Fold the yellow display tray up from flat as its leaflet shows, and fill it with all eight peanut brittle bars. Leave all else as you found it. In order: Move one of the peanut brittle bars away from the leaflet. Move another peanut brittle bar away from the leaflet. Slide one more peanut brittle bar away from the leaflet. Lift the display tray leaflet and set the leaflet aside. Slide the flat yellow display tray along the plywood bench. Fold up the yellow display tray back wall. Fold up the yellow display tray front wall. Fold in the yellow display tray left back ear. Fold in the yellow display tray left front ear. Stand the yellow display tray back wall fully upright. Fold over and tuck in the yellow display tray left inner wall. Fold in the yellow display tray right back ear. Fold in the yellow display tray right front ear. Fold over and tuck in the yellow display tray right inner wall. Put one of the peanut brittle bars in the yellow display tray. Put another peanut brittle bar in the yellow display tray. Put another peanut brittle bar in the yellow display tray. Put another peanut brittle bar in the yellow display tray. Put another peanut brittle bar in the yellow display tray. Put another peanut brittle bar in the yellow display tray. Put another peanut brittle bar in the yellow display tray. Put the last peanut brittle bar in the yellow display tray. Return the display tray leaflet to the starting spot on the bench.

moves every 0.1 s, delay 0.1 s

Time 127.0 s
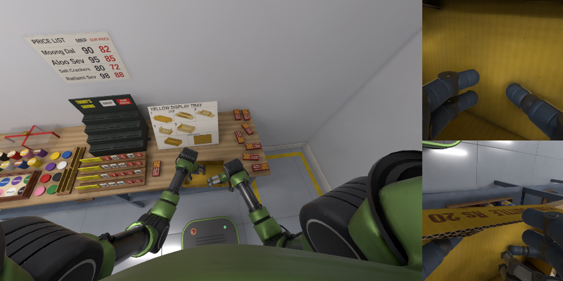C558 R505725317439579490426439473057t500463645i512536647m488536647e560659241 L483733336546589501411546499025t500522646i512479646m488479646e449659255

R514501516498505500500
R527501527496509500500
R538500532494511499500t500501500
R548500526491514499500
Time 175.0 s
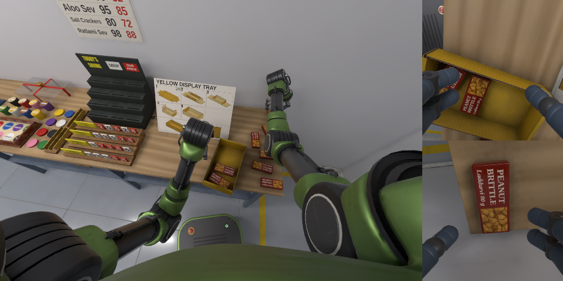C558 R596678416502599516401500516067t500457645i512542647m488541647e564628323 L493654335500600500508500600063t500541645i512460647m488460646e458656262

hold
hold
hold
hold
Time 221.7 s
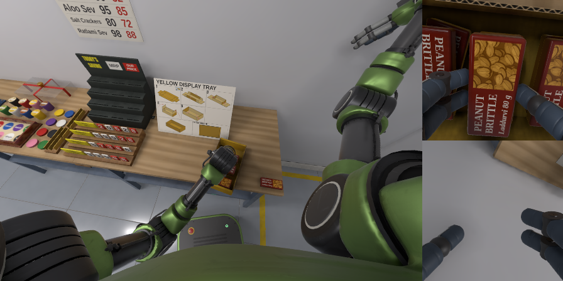C558 R642578406471590533410486459055t500463645i512536646m488535647e606585329 L517682324500600500534500594040t500529645i512472646m488472646e455659250

L501472498t500502500i500497500m500497500
L507459496501499500500t500503500i500496500m500496500
L517454493t500508500i500493500m500493500
L535462488500497500500t500511500i500489500m500489500
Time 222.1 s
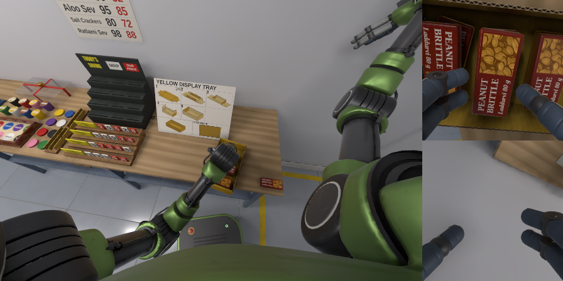C558 R642578406471590534410486459055t500463645i512536646m488535647e606585329 L518673324500600501534499594047t500533645i512468647m488468647e457658252

L553474483500496500500i500491500m500491500
L565486479500494500500
L570492477500494500500
L571497477500494499500t500501500
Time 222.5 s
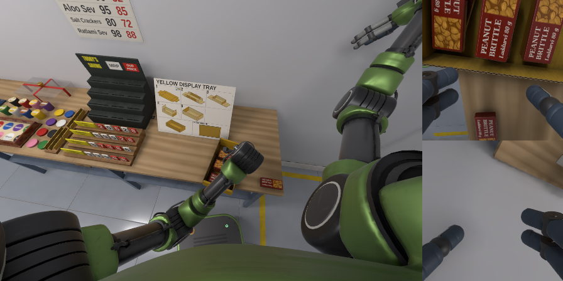C558 R642578406471590533410486459055t500463645i512536646m488535647e606585329 L536665319499600501529499596066t500542645i512459647m488459647e469655258

L571501477500494499500
L570506477500494499500
L568511478500494499500
L558520481500495499500
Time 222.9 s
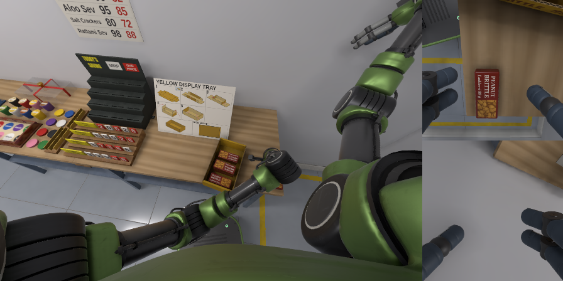C558 R642578406471590534410486459055t500463645i512536646m488535647e606585329 L559666312500600501522500598067t500543645i512458647m488458647e484649260

L545529485
L526536490500498499500
L512538495
L503528498
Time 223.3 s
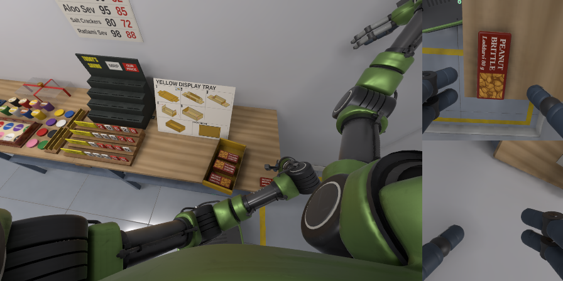C558 R641578406471590534410486459055t500463645i512536646m488535647e606585329 L574676307500600500518500598067t500543645i512458647m488458647e493644259

hold
hold
hold
hold
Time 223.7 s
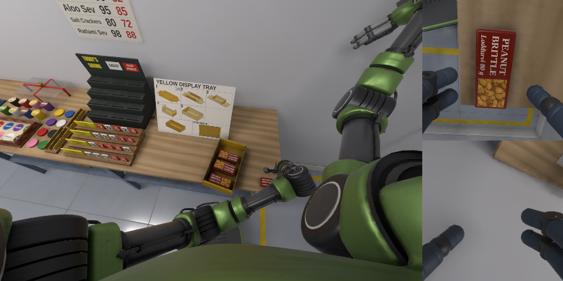C558 R641578406471590533410486459055t500463645i512536646m488535647e606585329 L574681307500600500518500598067t500543645i512458647m488458647e492644258

hold
L499513499500499500500t500495500i500505500m500505500
L499525499
L498531499500499501500t500495500i500505500m500505500
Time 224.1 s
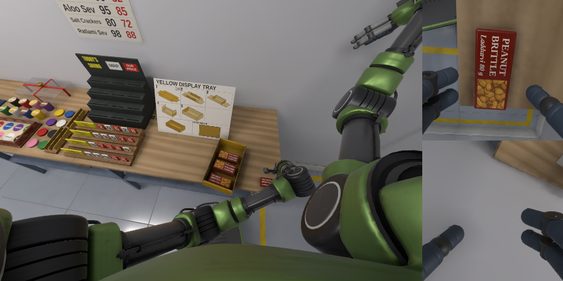C558 R641578406471590534410486459055t500463645i512536646m488535647e606585329 L574682307500600500518500598065t500542645i512459647m488459647e492645258

L499526499t500495500i500505500m500505500
L499517499500499500500t500495500i500505500m500505500
Lt500495500i500505500m500505500
Lt500495500i500505500m500505500
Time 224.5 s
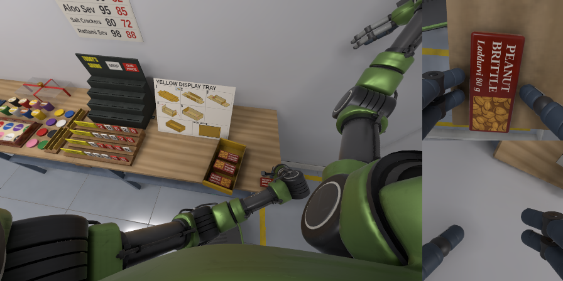C558 R641578406471590534410486459055t500463645i512536646m488535647e606585329 L574691307499600500517500599051t500535645i512466647m488466647e491645258

Lt500495500i500505500m500505500
Lt500495500i500505500m500505500
Lt500495500i500505500m500505500
Lt500498499i500502499m500502499
Lt500493498i500505499m500505499
Lt500488497i500509498m500509498
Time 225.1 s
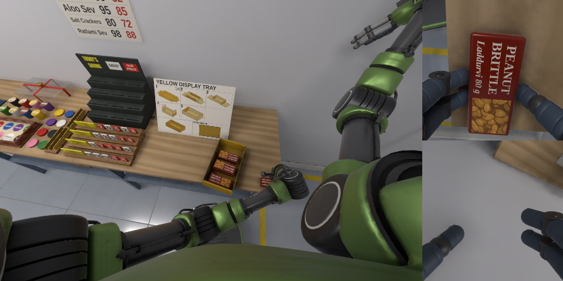C558 R641578406471590534410486459055t500463645i512536646m488535647e606585329 L574692307500600500516500599041t500530646i512471647m488471647e491645258

L499497499t500487497i500510498m500510498
L499484499t500487496i500511497m500511497
L499468499
L499453499t500487497
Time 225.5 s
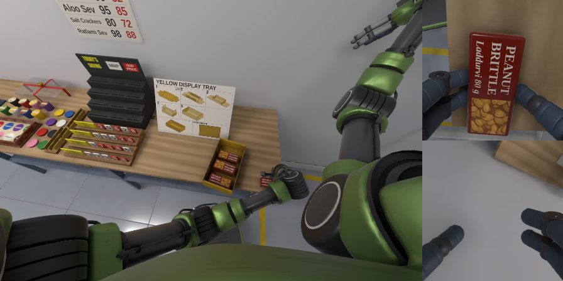C558 R641578406471590533410486459055t500463645i512536646m488535647e606585329 L574691307500600500516500599039t500528645i512471647m488471647e491645258

L498446499
L491445504500501500500
L481448511500502500500
L465460522500504500500
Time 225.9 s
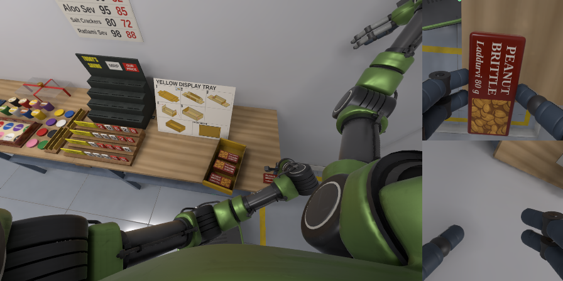C558 R641578406471590534410486459055t500463645i512536646m488535647e606585329 L574677307500600500516500599039t500529645i512471646m488472646e493644259

L451472531500505500500
L441484537500506501500
L437491540500506501500
L437498540500506501500
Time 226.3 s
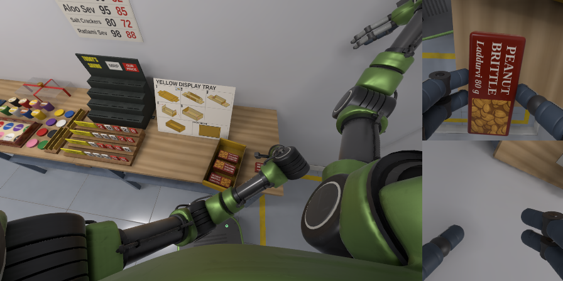C558 R641578406471590533410486459055t500463645i512536646m488535647e606585329 L560664317500600500522500598039t500529645i512472646m488472646e487646262

L437503540500506500500
L438509539500506500500
L440513538501506500500
L447514533501506500500
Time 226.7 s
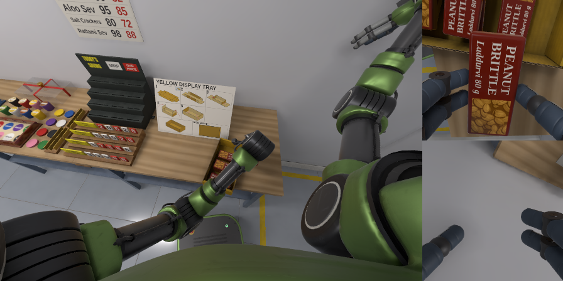C558 R642578406471590534410486459055t500463645i512536646m488535647e606585329 L539664330500600500528500596039t500529645i512472646m488472646e476651265

L457513527
L473509517500503500500
L486504508
hold
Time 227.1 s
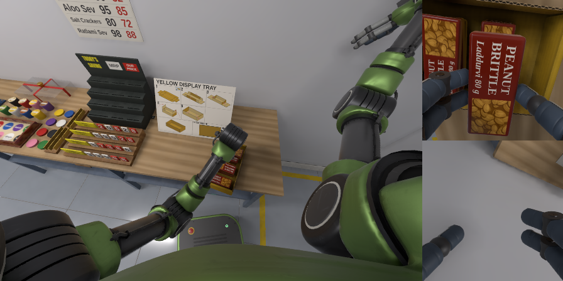C558 R642578406471590533410486459055t500463645i512536646m488535647e606585329 L525669340500600500533500594039t500529645i512472646m488472646e468653266

L498499499501500501500
hold
hold
hold
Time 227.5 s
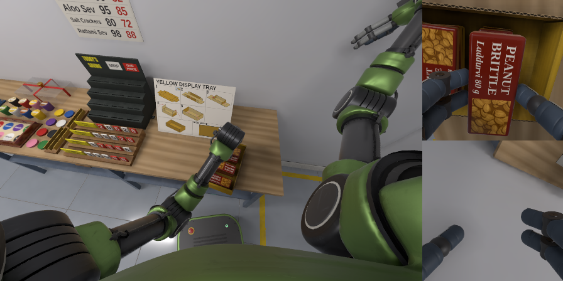C558 R642578406471590534410486459055t500463645i512536646m488535647e606585329 L523669341500600500534500594039t500529645i512472646m488472646e467653266

L500509499
L500519499
L499526499
L499527499
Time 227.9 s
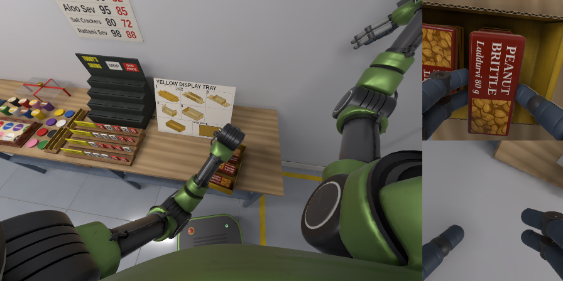C558 R642578406471590533410486459055t500463645i512536646m488535647e606585329 L523671341499600500534500594039t500529645i512472646m488472646e466654265

L499523499
L499519498
hold
L499505499
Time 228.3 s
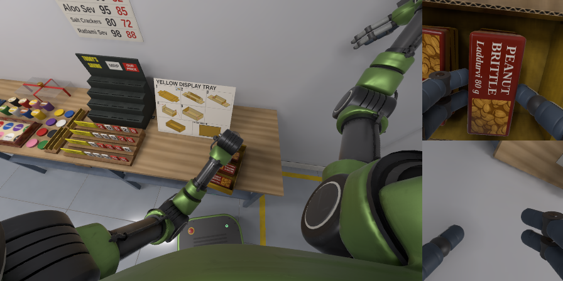C558 R642578406471590533410486459055t500463645i512536646m488535647e606585329 L523680341499600500534500594039t500529645i512472646m488472646e464655263

hold
hold
hold
L499500499t500490498i500508499m500508499
L500498499t500497500i500503500m500503500
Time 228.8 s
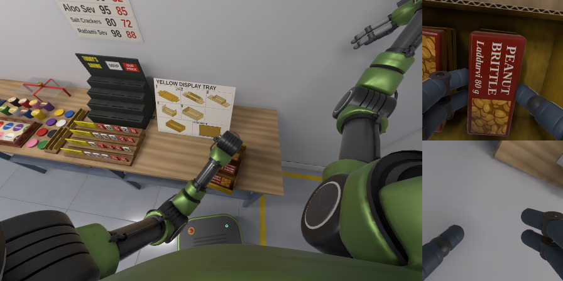C558 R642578406471590533410486459055t500463645i512536646m488535647e606585329 L523682341499600500534500594039t500529645i512472646m488472646e464655262

L500486499t500501500i500499500m500499500
L498471497t500502500i500498500m500498500
L491461491500498499500t500503500i500497500m500497500
L481460483500496500500t500504500i500496500m500496500
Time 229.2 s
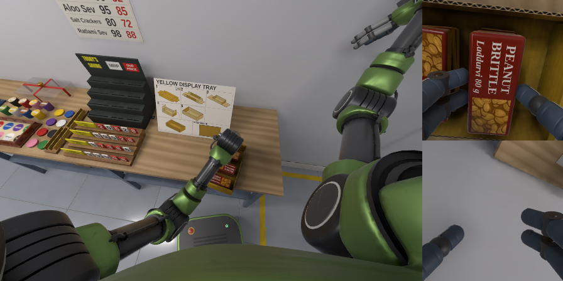C558 R642578406471590533410486459055t500463645i512536646m488535647e606585329 L523678341499600500534500594043t500531645i512470647m488470647e465655263

L469471473500492500500t500512500i500489500m500489500
L459484465500490500500t500519500i500481500m500481500
L453493460499489500500t500524500i500475500m500475500
L451497459499489500500t500523500i500477500m500477500
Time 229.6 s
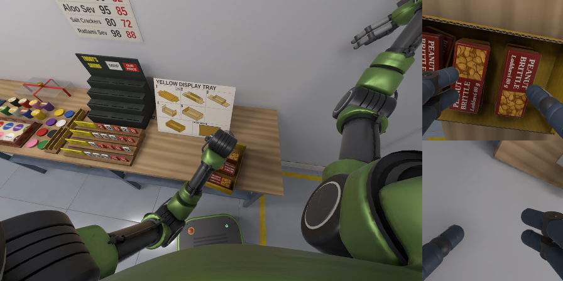C558 R642578406471590533410486459055t500463645i512536646m488535647e606585329 L513668332500600501526499597073t500546646i512455647m488455647e461656259

L451498459499488500500
L452500459500488500500i500493499m500493499
L456506462500489501500
L463514468500491501500
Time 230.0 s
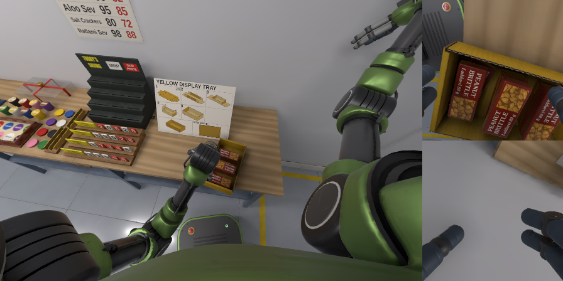C558 R642578406471590533410486459055t500463645i512536646m488535647e606585329 L497667319501600501513499599110t500564646i512437647m488437647e451660247

L477525479499494501500
L490533490
L500538497
L504538501500499500500
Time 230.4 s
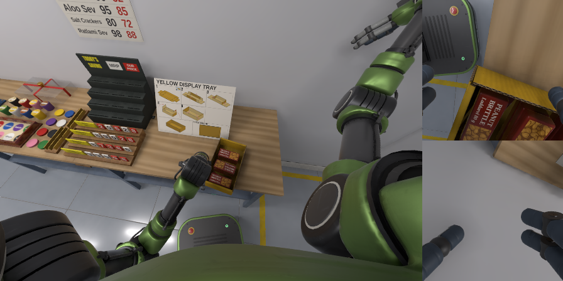C558 R642578406471590534410486459055t500463645i512536646m488535647e607585329 L490676313500600500506500600111t500565646i512436647m488436647e442660236

L504527500
L502514500
hold
L499501499
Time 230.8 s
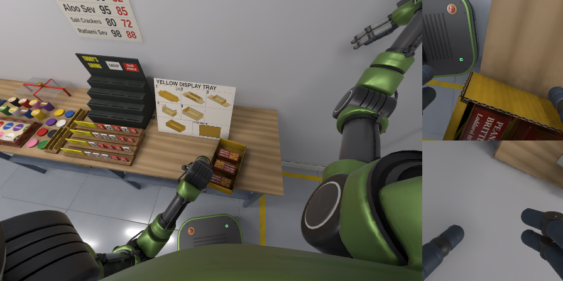C558 R642578406471590534410486459055t500463645i512536646m488535647e606585329 L492684313500600500505500600111t500565646i512436647m488436647e439660233

hold
hold
L505500502
L511502505500501500500
L516502506
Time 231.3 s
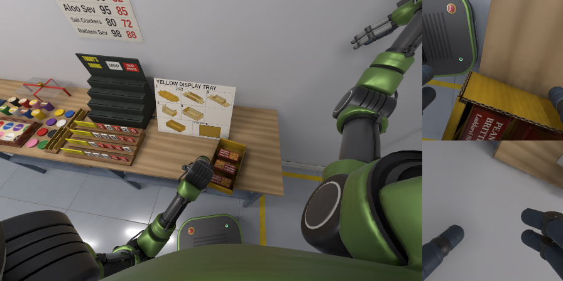C558 R642578406471590533410486459055t500463645i512536646m488535647e607585329 L492684313500600500505500600111t500565646i512436647m488436647e439660233

L518503506
L521502502500499500500
L524501499501498500500
L529500496501497499500
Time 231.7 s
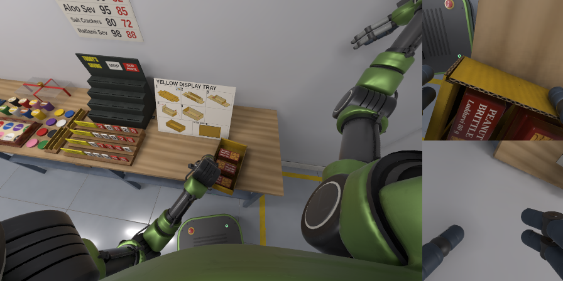C558 R642578406471590533410486459055t500463645i512536646m488535647e606585329 L498686315499600500506500600111t500565646i512436647m488436647e442660237

L532500495500496499500
L534499495500496500500
L534499496500496500500
L533499496500496500500t500499500
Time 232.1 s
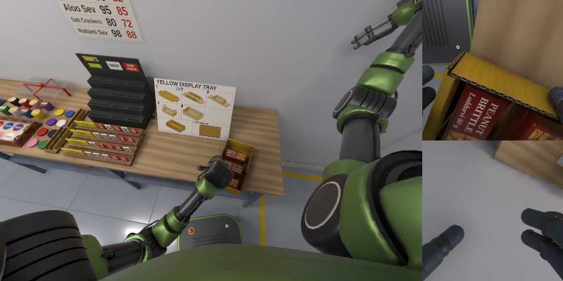C558 R642578406471590534410486459055t500463645i512536646m488535647e607585329 L509686314500600500500500600111t500565646i512436647m488436647e447660242

L533499498500496500500
L533499498500496500500
L533499499500496500500
L533499500500496499500
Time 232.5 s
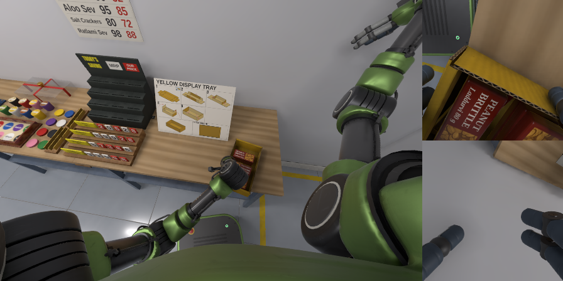C558 R642578406471590534410486459055t500463645i512536646m488535647e607585329 L519686314500600501496499600110t500564646i512436647m488436647e454659247

L533499501500496499500
L533499501500496499500t500500499
L533499502500496500500m500501500
L533499503500496500500
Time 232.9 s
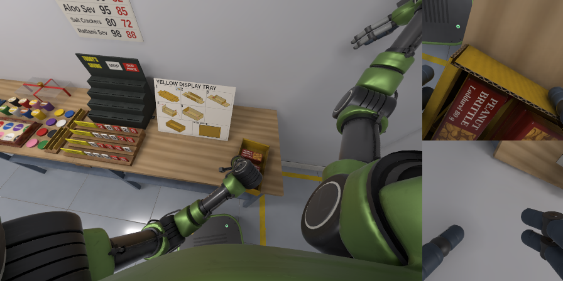C558 R642578406471590534410486459055t500463645i512536646m488535647e606585329 L531686314500600500490500599110t500564645i512436647m488436646e463658251

L533499503500497500500
L531499504
L527499504500499500500t500500501
L518499504
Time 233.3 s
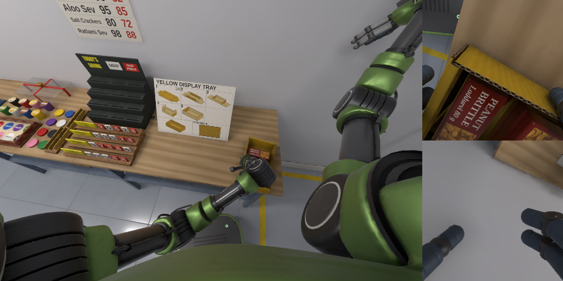C558 R642578406471590534410486459055t500463645i512536646m488535647e606585329 L542686316500600500486500599111t500564645i512436647m488436646e472655255

L509499502
Lm500501501
hold
Lm500502501
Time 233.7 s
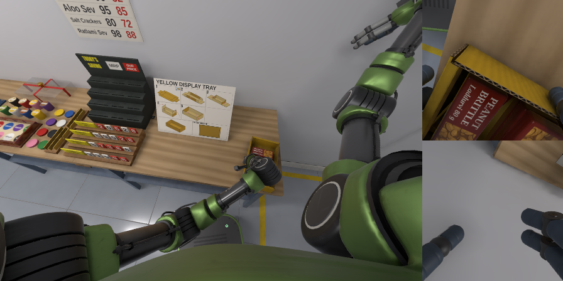C558 R642578406471590534410486459055t500463645i512536646m488535647e606585329 L545686317500600500486500599111t500565646i512436647m488436647e476653257

hold
L500500502
L500500508m500502500
L500500513
L500499517
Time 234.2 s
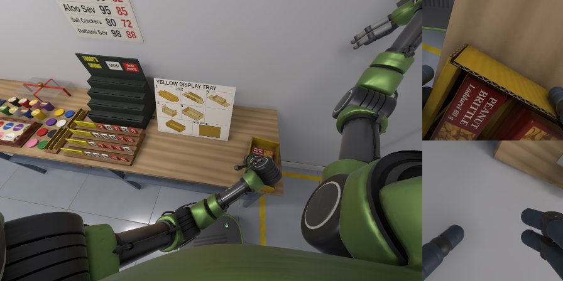C558 R642578406471590534410486459055t500463645i512536646m488535647e606585329 L545686317500600500486500599111t500565646i512436647m488436647e476653258

L499499515m500504501
Lm500505501
Lm500505501
hold
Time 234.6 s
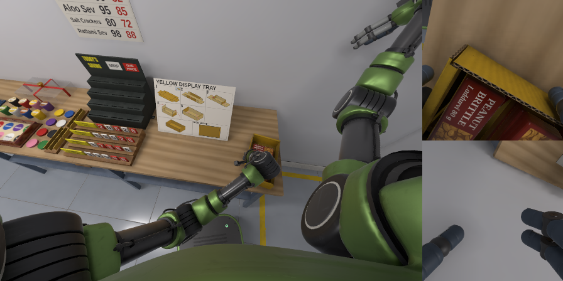C558 R642578406471590533410486459055t500463645i512536646m488535647e606585329 L545686322500600500486500599111t500564646i512436647m488434646e477652260

Lm500506501
hold
L498498500m500506501
L494491497
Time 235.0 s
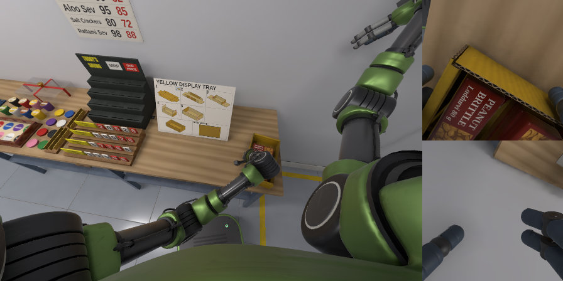C558 R642578406471590534410486459055t500463645i512536646m488535647e606585329 L545686323500600500486500599111t500564646i512436647m488436646e477652260

R496500499 L488482495
R482503499500497500500 L484469494
R464508500499494500500 L479460495500499499500m500502501
R443513502498490500500 L464463496497496498500m500498500
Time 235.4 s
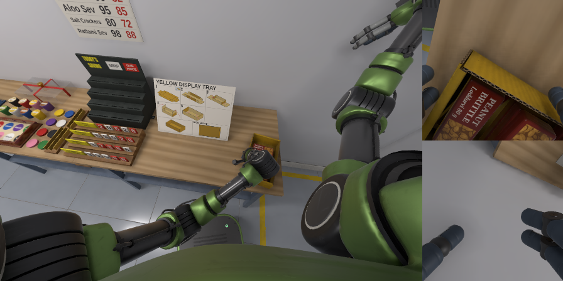C558 R641578406471590533410486459055t500463645i512536646m488535647e605586329 L543682322500600500486500599109t500564646i512436647m488440647e476652259

R427518504498487499500 L447474497495492496500m500496500
R417521505498485499500 L431488498493489495500m500497499
R412522505499484499500 L422498497494486494500
R412521504499484500500 L418503497494484494500
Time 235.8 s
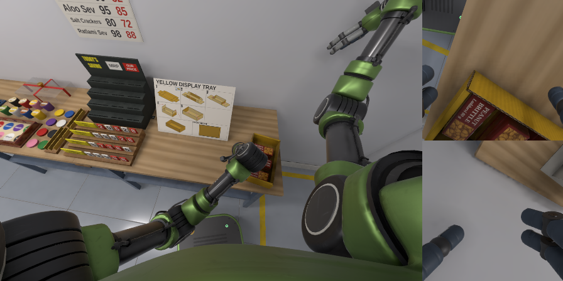C558 R623583407468590528415485449055t500463645i512536646m488535647e595596332 L531671321503600497481503598110t500564646i512436647m488438647e468655259

R412521504499483500500 L417505496496483494500m500499500
R413520504499483500500 L417505495497481494500
R412520504498482500500 L417505494498480495500
R412519505498482500500 L417504493498478495500
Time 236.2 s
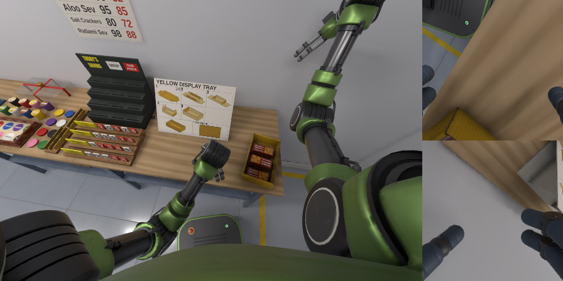C558 R590592409463591520427486433055t500463645i512536646m488535647e581605334 L501672320513599492462512592110t500564646i512436647m488436647e453659250

R411519505498482499500 L417503491499477496500
R411518505497483499500 L417502489501476496500
R411517505497483499500 L420501488502475497500
R411516505496483498500 L429500488502476498500
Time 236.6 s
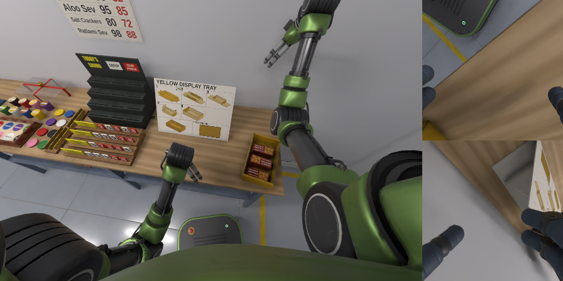C558 R561599411461592510442484420055t500463645i512536646m488535647e565610336 L474674318521598495440517579111t500564646i512436647m488436647e444660238

R411516506497483498500 L442500490502480499500
R411515507497483498500 L462500493502487500500
R411515507498484498500
R412515508499485498500
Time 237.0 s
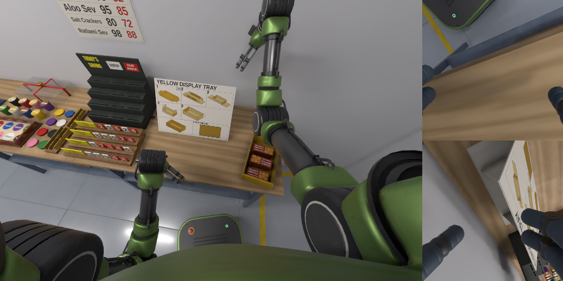C558 R532604413463593498459482411055t500463645i512536646m488535647e549609337 L454674315524597503424517563111t500564646i512436647m488436647e443659228

R412515509501485498500
R412514512504486499500
R414514513507487500500
R426517510509490501500
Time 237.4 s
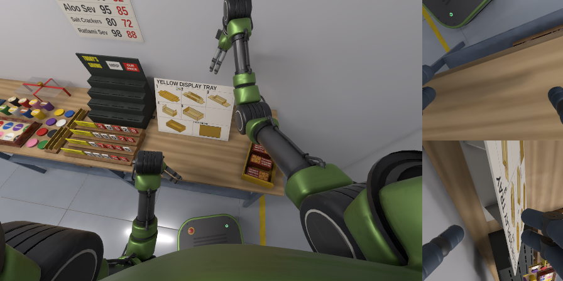C558 R506609416466594492473482406055t500463645i512536646m488535647e534605337 L452674314524597504423516561111t500564646i512436647m488436647e443659226

R441522505509493502500 L500499499500499500500
R463528495506496502500
R481531488
R494523488
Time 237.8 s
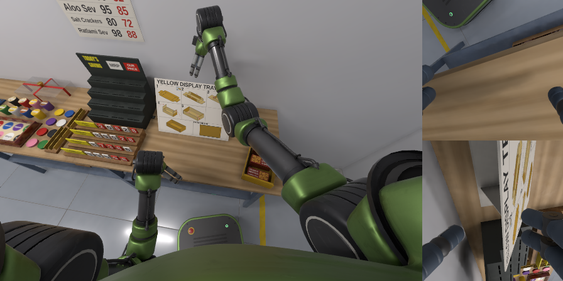C558 R481617419466594496484490402055t500463645i512536646m488535647e524605333 L452674314524597504422516561111t500564646i512436647m488436647e444659227

R499512492501500501500
hold
hold
hold
